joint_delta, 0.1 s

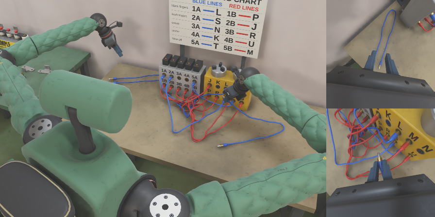R joints 92 37 -94 101 96 -57 -9, 824 -9 135, 16 48 -86, 94 -33 0, 12. L joints 104 78 -102 92 105 -70 -29, 784 635 180, 32 -27 -91, -64 -76 0, 27. Torso joints 627. Base. Camera -256 -527 1076, 58 49 -65, 62 -78 -3

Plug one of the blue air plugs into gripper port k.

R524478469525392516741488 L499500499500500502500500 T502 B500500500
